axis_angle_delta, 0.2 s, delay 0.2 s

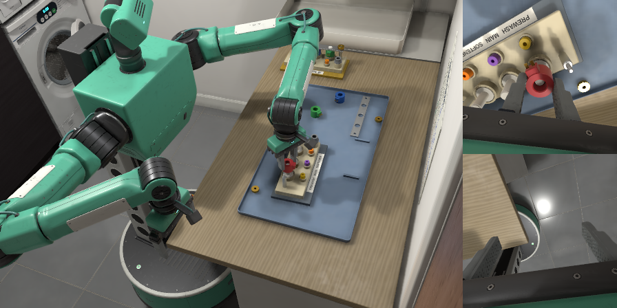R 440 -373 246, 0 0 -100, 0 -100 0, 110. L 525 59 105, -1 0 -100, -46 -89 0, 35. Base. Camera 956 -796 1161, -42 56 -72, 86 49 -12

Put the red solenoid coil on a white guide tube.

right position: 0.0 0.0 0.0; rotation: -0.74 -0.67 -0.03 0.1
left position: 0.0 0.0 -2.0; rotation: -0.59 -0.80 -0.12 0.1; gripper: 2.5
base: 0.0 0.0 0.0
